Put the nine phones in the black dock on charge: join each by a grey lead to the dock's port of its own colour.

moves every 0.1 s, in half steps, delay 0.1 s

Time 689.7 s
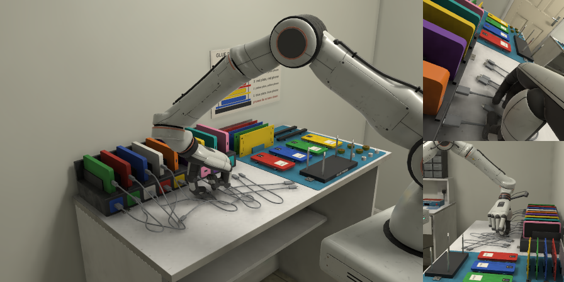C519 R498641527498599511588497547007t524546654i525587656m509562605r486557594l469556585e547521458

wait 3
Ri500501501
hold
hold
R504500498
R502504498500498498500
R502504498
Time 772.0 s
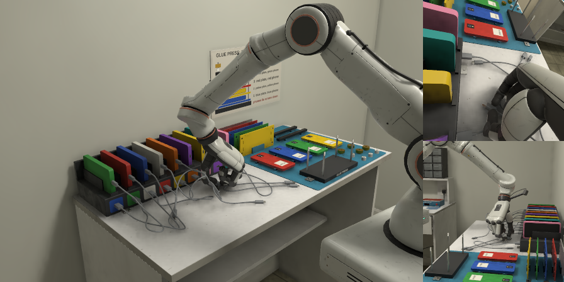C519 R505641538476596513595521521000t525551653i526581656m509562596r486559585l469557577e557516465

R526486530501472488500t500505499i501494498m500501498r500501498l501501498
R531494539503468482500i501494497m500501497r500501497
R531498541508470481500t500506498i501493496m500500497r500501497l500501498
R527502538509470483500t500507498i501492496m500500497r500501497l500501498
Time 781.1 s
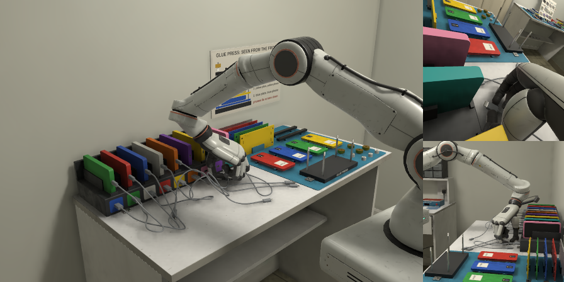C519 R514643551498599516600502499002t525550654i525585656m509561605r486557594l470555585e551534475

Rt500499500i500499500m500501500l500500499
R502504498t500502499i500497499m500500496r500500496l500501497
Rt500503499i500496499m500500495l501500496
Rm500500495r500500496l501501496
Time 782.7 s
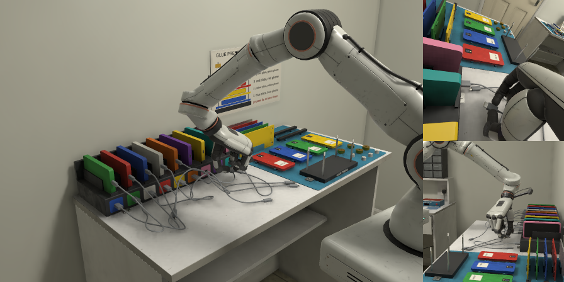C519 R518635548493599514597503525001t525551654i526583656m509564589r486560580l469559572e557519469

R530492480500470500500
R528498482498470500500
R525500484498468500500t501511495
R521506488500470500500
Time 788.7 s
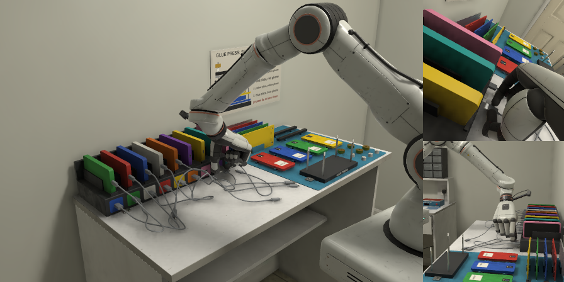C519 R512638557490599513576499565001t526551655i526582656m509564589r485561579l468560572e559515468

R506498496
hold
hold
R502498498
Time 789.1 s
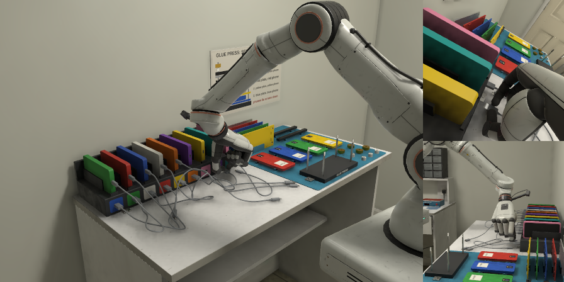C519 R513637557490599513576499565001t526551655i526582656m509564589r485561579l468560572e560515467

hold
hold
hold
hold
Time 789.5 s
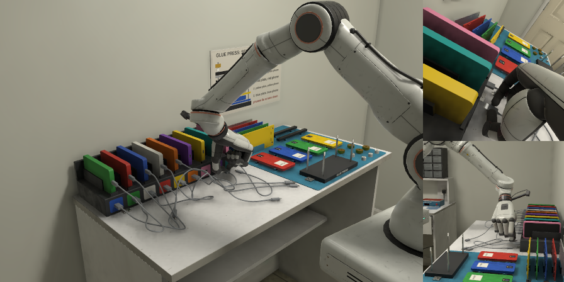C519 R513637557490599513576499565001t526551655i526582656m509564589r485561579l468560572e560515467

hold
R500496500496500502500t500507497i501494498m500499501r500500501l501499501
R498492500492500501500t500511494i501490495
R500490502492500503500t501514493i502488494
R500492502492500503500i502487494
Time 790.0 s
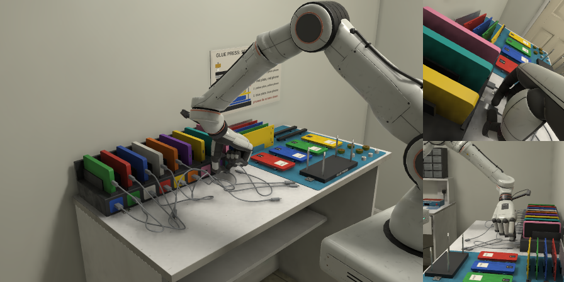C519 R513637557490599510576501565001t526551655i526582656m509564590r486561580l469559573e560515468

R500494500492500503500r500500499l500500499
R500494500m500501499
hold
hold
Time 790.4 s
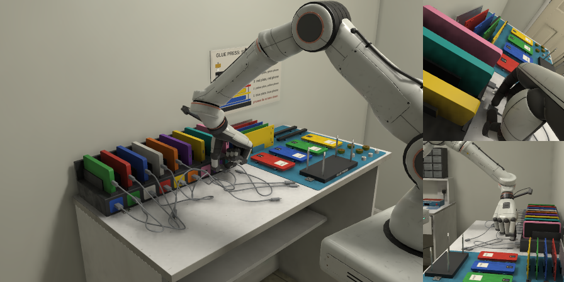C519 R512636557488599505576506565001t526551655i526582657m509564590r486561580l468559572e561515469

hold
R498498504500498500500
R495498508
R493498509500498498500
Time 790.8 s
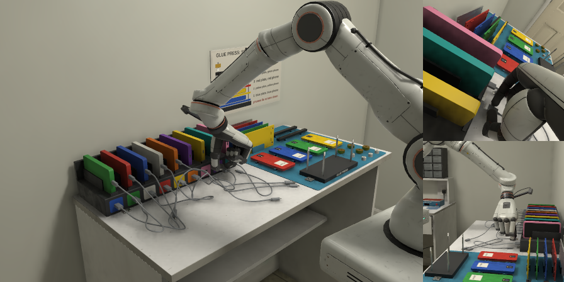C519 R512636557488599505575506565001t526551655i526582657m509564589r486561579l468559572e561515469

R493498509502498498500
R495498510
R497498508
R498498506
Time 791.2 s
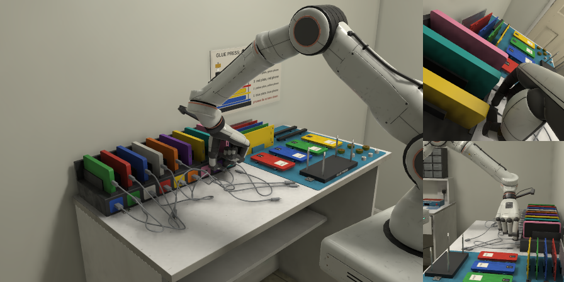C519 R510636559489599505575504566001t526551655i526582657m509564589r486561579l468559572e560517470

R498498504
R498498502
Rt501516492i503486492
Rt501519490i503483490
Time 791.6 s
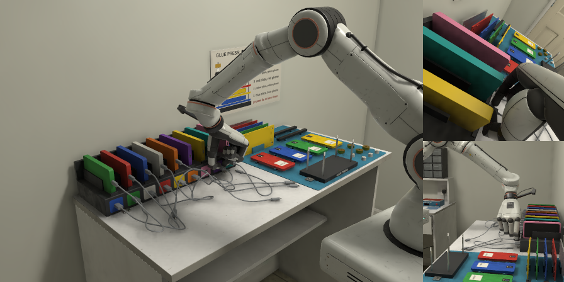C519 R509636560489599506575504566001t526551655i526582657m509564589r486561579l468559572e560518470

Rt502522488i504480488
Rt503526485i505477485
R500498502t503528483i506474483
R496498504t503529483i505473482
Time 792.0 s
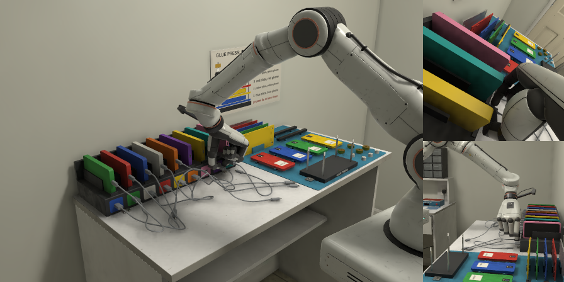C519 R510636560489599506575504566001t526551655i527582657m509564589r486561579l468559572e560518470

R496498504
R496496504
hold
R496498502
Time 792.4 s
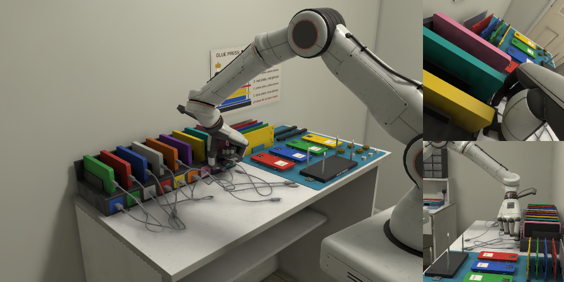C519 R509636561489599506575504566001t525551656i525582657m509564589r486561579l468559572e559518471

hold
hold
hold
Rt503523487i505479487
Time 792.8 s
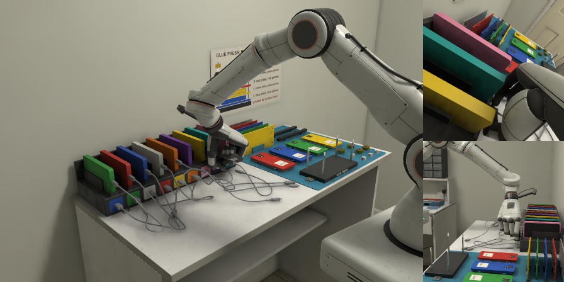C519 R509636561489599506575504566001t525551656i525582657m509564589r486561579l468559572e559518471

R498496500t501508496i502492496
R500496500t500499500i500501500
R500496498t500498500
Rt500497500i499503500
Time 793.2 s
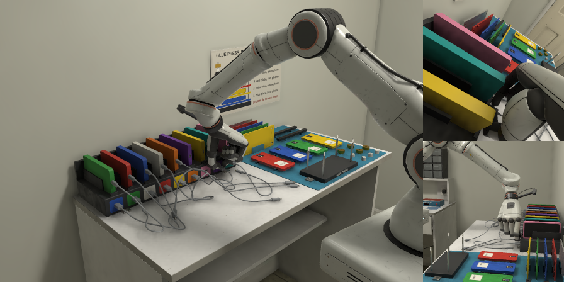C519 R509636561489599506575505566001t525551656i526582657m509564589r486561579l468559572e559518471

Rt500497500i499503500
R506500496502500502500t500495500i499505500m500499503r500499502l500499502
R509500493506498504500t500497500i500503500m500499508r500496505
R513502487511496509500t500498499m500499508r500498508l501498507
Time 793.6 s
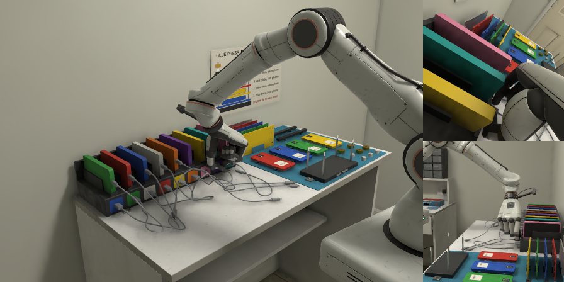C519 R509636561489599506575505566007t525547655i525586657m509564589r486560580l468559573e560517470

R516504481515496511500m500500509r500499506l501499504
R518504481517496513500i500500499m500499507r500500503l502498507
R513504487519494514500m500498506r500500503l501499506
R509506491519494514500m500499504
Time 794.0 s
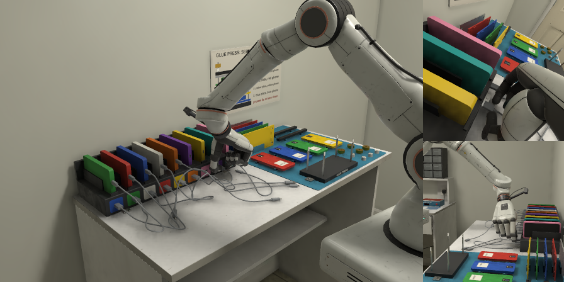C519 R511637558481597516572503569009t525545654i525588657m509563601r486558588l469556579e563511466

R507506491517496513500i500499500m500500503r500500503
Rt500501500r500500503l501500501
Rr500500503
Rr500500502
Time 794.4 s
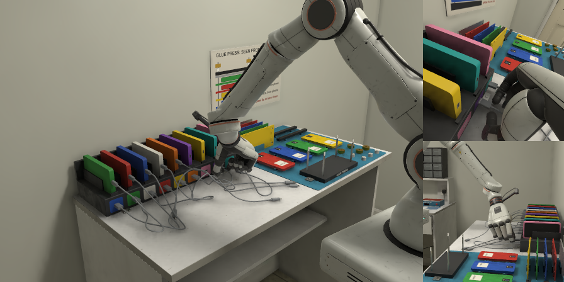C519 R512638557472593525570502572008t525546654i525588657m509561605r486558591l469556584e565508464

R502498498500500500500
hold
R502498500
hold
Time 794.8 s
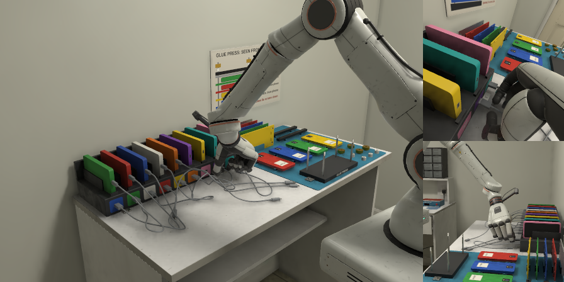C519 R512638557472593525570501572007t525546654i525587657m509562605r486558593l470556584e565508464

hold
Rt499504500i500495500
hold
R504500500t500504500i501495500
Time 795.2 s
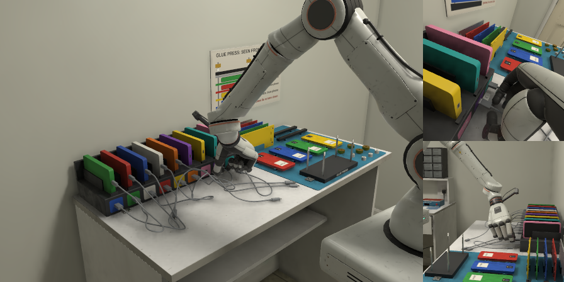C519 R512638557472593525570501572004t524548654i525585657m509562605r486558593l470556584e565508464

Rt500503500i500496500
R504500498502500502500i500497500
Rt500499500i500499500
R500498502t501502498i501496497m500500499r500500499l500500499
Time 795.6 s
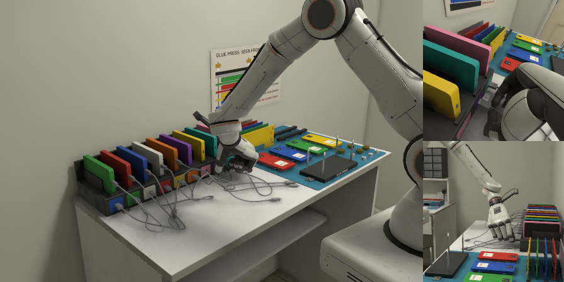C519 R512638557471592526570501572000t524552654i526581657m509562605r486558593l470556584e565508464

R496498506t501508496i502490495m500500496r500500496l500500496
R495498508t502512495i503487494m500499495r500500496l501500496
R493496507500500500500t502512495i502487494m500500495r500500496l501501496
R489496511i502489494m500500495r500500496l501501496
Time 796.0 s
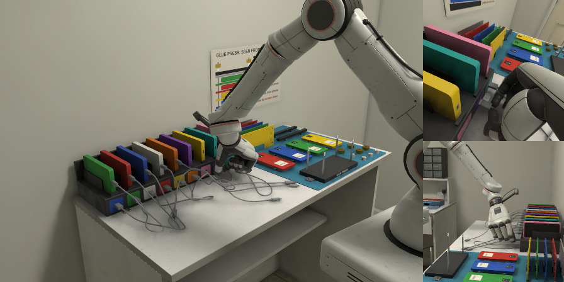C519 R512638558471592526570502571000t524552654i527579656m509561601r486557589l470556581e565508464

R487496513t502510496i502490495m500500496r500501496
R485496515t502509496i502491496m500500496r500501496l500501497
R485496513t502508497i501492497m500500496r500501496l500501497
Rt502507497i501493497m500500496r499501496l500501497
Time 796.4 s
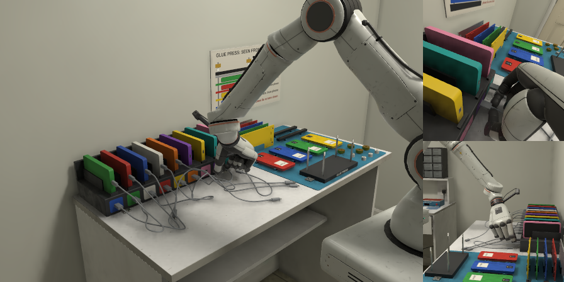C519 R511638559471592526570502571000t523552654i526579656m509561595r486558584l470557576e565509465

Rm500501496r499501497l500501497
Rt502506497i501494497m500501497r499501497
Rm500502498r500502498l500501498
Rt502504498i501495498l500501499
R496496502t500502500i500498500m500500501r500500501l500500501
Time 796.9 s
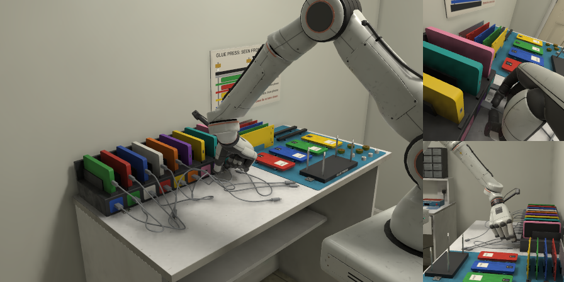C519 R511638559471592526570502571000t523552654i526579656m509563590r486559580l469559573e564509465

R502496494t500499500i500500501m500499501r500499501
R505496492i500501500
R507492491t500497500i500502500
R515480483t500497500i500502499
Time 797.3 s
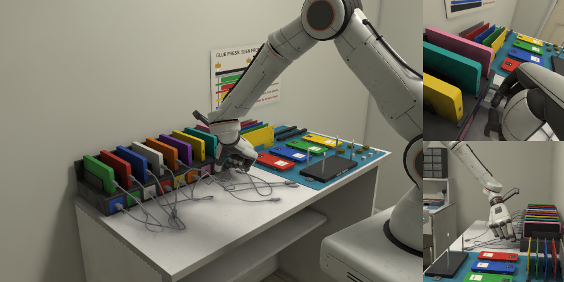C519 R511638558471592526570502572000t523551654i526580657m509562591r486559581l469559573e565508464

R522470478500502500500t500494500i499506499m500499502r500499502l501499501
R522472480500514500500t500489501i498512500m500499508r500500505l500500504
R519478483498528500500t500485502i498516500m500500509r500499505l501498507
R521484484496538502500t500488502i498512500m500500509l500499505
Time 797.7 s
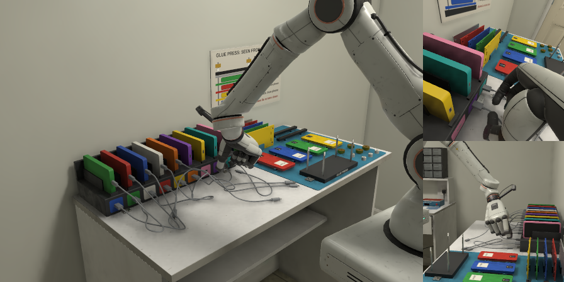C519 R515633554472592528573502569009t523544654i525588656m509561594r486559583l469558575e568504461

R526486482496544502500t500493500i499507500m499500506r500497505
R530486480496548502500t501498499m499500504r500498505l500500502
R531488482494548502500m500500503l501500502
R533492487492546503500r500500503l501500502
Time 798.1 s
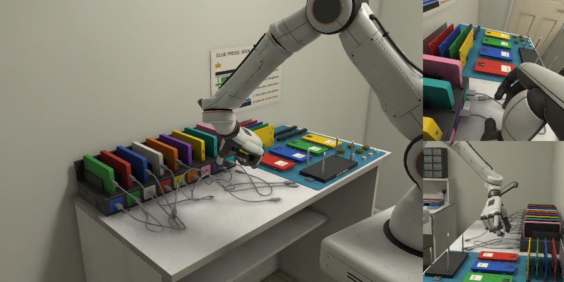C519 R520630551480592533590504543027t523533655i523600656m509561604r486556590l469557580e566505460

R533492489492546503500r500501502l501500502
R535492491494546504500r500501502l500499502
R535494491494546504500l500499501
R535496493494546504500l501499501
